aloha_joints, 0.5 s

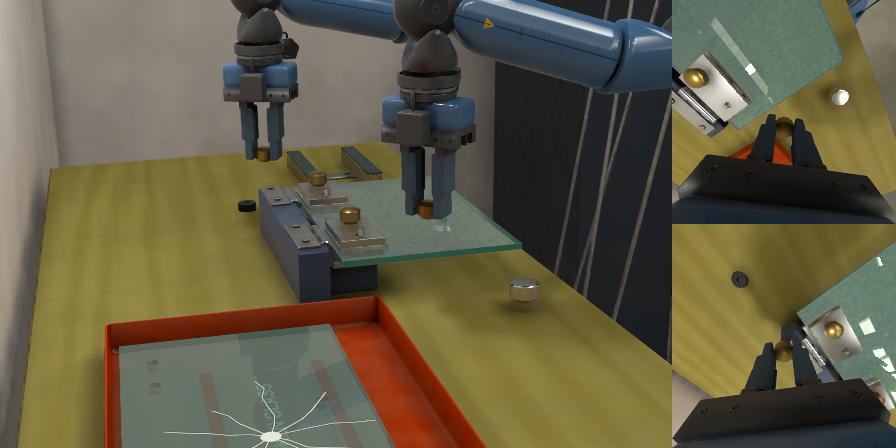R joints -8 16 86 0 -103 -55, 532 -152 121, 0 -1 -100, -89 45 0, 25. L joints -6 -5 113 0 -107 50, 396 185 121, 0 0 -100, -70 71 0, 25. Torso joints 845. Base. Camera 747 1277 454, -21 -93 -30, -97 23 -3
[-0.099, -0.093, 1.969, -0.004, -1.874, 0.874, 0.26, -0.142, 0.285, 1.507, -0.006, -1.790, -0.967, 0.27, 0.845, 0.000, 0.000, 0.000]

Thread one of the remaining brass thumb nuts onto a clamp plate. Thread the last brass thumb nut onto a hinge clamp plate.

[-0.194, 0.026, 1.840, -0.001, -1.864, 1.223, 0.13, -0.253, 0.206, 1.617, -0.002, -1.821, -1.219, 0.13, 0.845, 0.000, 0.000, 0.000]
